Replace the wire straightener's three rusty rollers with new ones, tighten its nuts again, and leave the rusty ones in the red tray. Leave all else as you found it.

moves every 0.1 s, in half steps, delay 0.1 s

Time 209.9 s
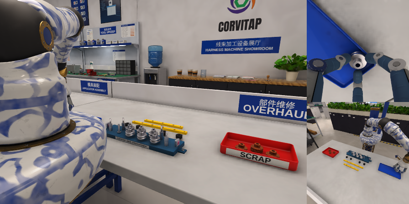C513 R385562472500600500404500528030t500478647i520512647m480511647e430467412

R500500500500498500500t500502499i499499499m502499499
R500502500500502500500t500508497i491495496m510495496
R500502500500500500500t500508497i490494496m511494495
Rt500508497i489494495m511494495
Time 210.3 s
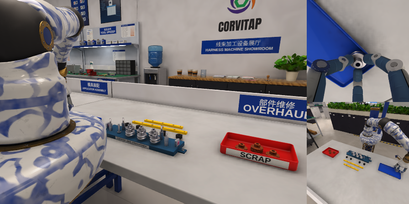C513 R385562472500600500404500528020t500483646i517509646m484509646e430467412

Rt500509496i488494494m511493494
R500502500500502500500i487493493m513493493
R500502500500500500500t500511495i485493493m514492493
Ri484492492m515491492
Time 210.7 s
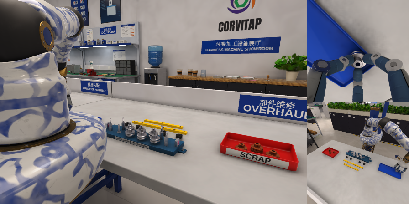C513 R385562472499600500404500528020t500484647i517509647m484509647e430467412

R500500500t500512494i483492491m516491491
R502498499500502500500t500513493i482491490m517490490
R502488499
R502474499t500515493i480490489m519489489
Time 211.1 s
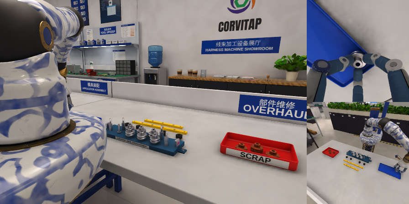C513 R385562472499600500404500528020t500484646i517509647m485509647e430467412

R503450498t500516492i479489488m520488488
R509434492
R526428481e537444484
R544434469
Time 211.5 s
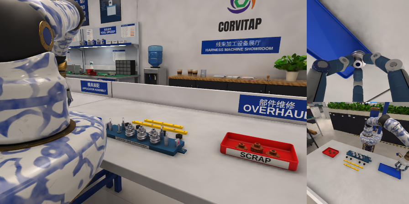C513 R386553471499600500404499528020t500484646i517509647m485509647e432460410

R569448456
R587464442
R597478433
R602490430
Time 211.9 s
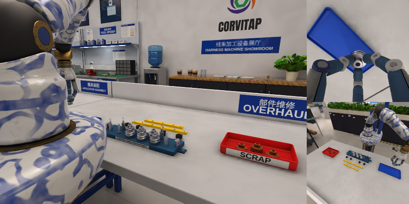C513 R400541462500600501404499528020t500484646i517509647m485509647e445444403

R606498428
R607498427
R606498428
R604500429e557462440
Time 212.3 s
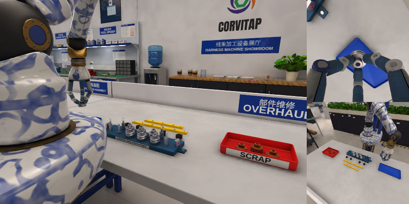C513 R422540447500600501404499528020t500484646i517509647m485509647e460431391

R604500429
R606500428
R602504430
R599508432
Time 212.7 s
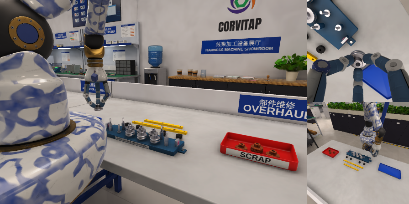C513 R445540432500600501404499528020t500484646i517509647m485509647e471422377

R585512443
R568518454
R539528473
R519532485
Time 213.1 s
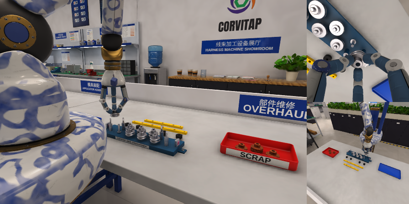C513 R463543420500600501404499527020t500484646i517509647m485509647e477419367

R507520496
hold
hold
R498502501
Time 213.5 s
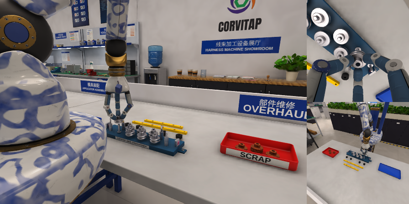C513 R466548418500600500404500528020t500484646i517509647m485509647e479421369

R499508503
R501510502
R500510500
R499508498
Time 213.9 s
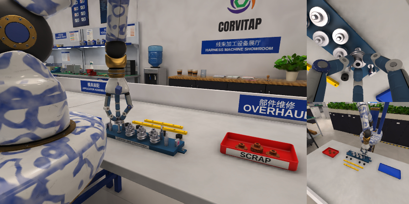C513 R466549418500600500404500528020t500484646i517509647m485509647e479422370

R500506500
R500504500
hold
hold
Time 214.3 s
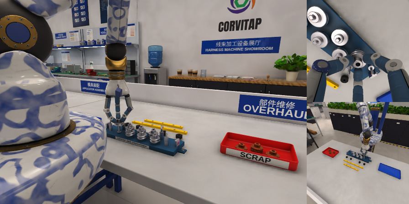C513 R466551418500600500404500528020t500484646i517509647m485509647e479423371

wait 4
R502500499
hold
hold
R499510498
R499520498
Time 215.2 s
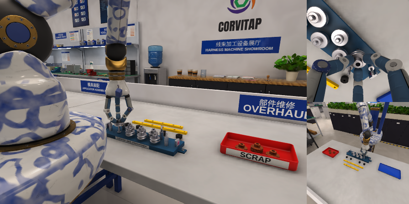C513 R466551418500600500404500528020t500484646i517509647m485509647e479423371

R502526499
R502526499
R500520500
R500512500
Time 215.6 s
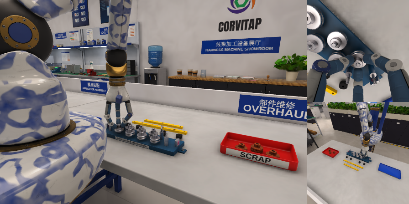C513 R466557418500600500404500528020t500484646i517509647m485510647e480426375

hold
hold
hold
R500500500500498500500t500514493i480490489m519489489
Rt500506496i489495494m510494494
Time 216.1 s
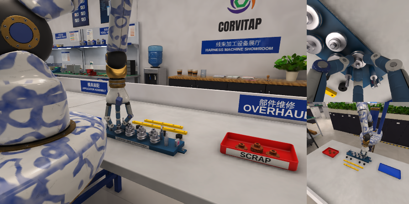C513 R466558418500600500404500527020t500484646i517509647m485509647e480427376

Rt500496500i499500499m499500499
R500500500500502500500t500493501i503503500m495502500
R502500499500500500500t500492501m495503500
R500496500500498500500t500495500
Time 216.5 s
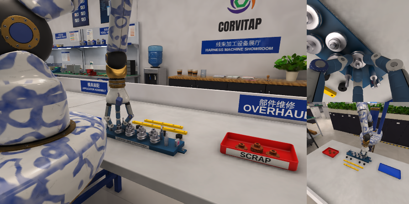C513 R466558418500600500404500527025t500479647i518510646m483510646e480427376

R499484498500500500500t500499500m498501500
R500468500500506500500
R503452501500518500500
R508444505500532500500
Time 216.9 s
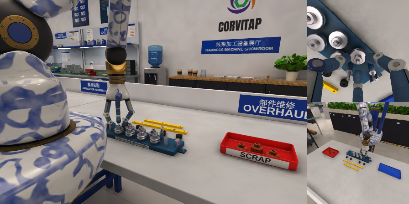C513 R466553418500600500405500530031t500477647i520512647m480512647e480425374

R527452521500562500500
R549466540498588501500e504500495
R573480558498598501500
R589488569500600500500
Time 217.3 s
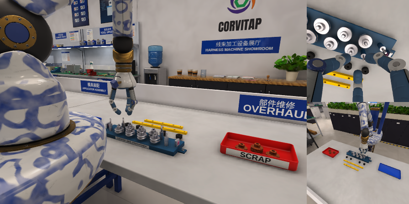C513 R474544424500600500432500573030t500477647i520512647m480512647e478421369

R597496574502602499500
R598502575502600499500
R598514575502600499500
R592526570502598499500
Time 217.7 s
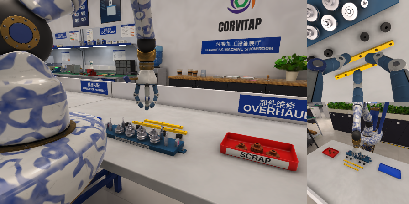C513 R494543440499600500502500600030t500477647i520512647m480512647e482428377

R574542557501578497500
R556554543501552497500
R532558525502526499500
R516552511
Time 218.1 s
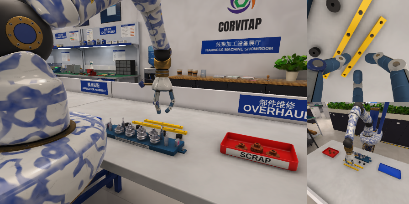C513 R509553452498600499551501586030t500477647i520512647m480512647e486443388

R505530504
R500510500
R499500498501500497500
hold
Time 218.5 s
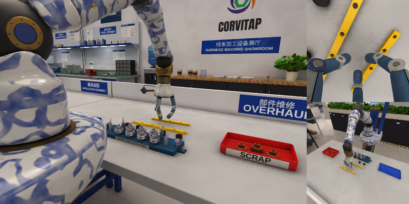C513 R510559452499600500552500586030t500477647i520512647m480512647e488448391

hold
R513500513500498500500
R529500527500496500500
R544502539500494500500
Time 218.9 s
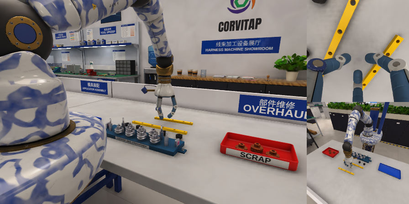C513 R512558454500600500551500586030t500477647i520512647m480512647e488449391

R551500543500494500500
R544500539500494500500
R533500529502494499500
R517500515
